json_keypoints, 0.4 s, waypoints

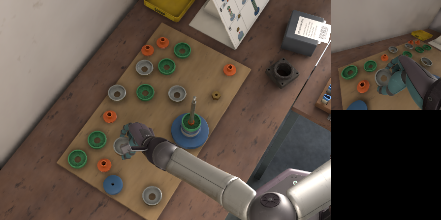R 732 8 75, 47 16 -87, 32 -95 0, 37, tips 15 8 124, 15 75 125, 7 45 63, -10 42 56, -22 41 51. Camera 515 514 1500, 7 -41 -91, -98 -20 1
{"arm": {"points": [675.2, -11.6, 179.2, 723.1, 34.7, 75.4, 741.1, -19.4, 75.3], "thumb": [14.7, 7.8, 124.4], "index": [14.8, 75.0, 125.2], "middle": [6.6, 44.6, 62.7], "ring": [-10.0, 41.7, 56.4], "little": [-21.6, 41.4, 51.4]}}

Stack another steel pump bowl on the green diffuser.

{"arm": {"points": [638.8, -53.3, 279.3, 686.9, -14.4, 174.4, 700.6, -54.2, 174.4], "thumb": [15.2, 20.3, 123.8], "index": [16.1, 62.9, 123.4], "middle": [6.6, 44.2, 62.6], "ring": [-10.4, 41.5, 56.6], "little": [-21.2, 41.4, 51.3]}}
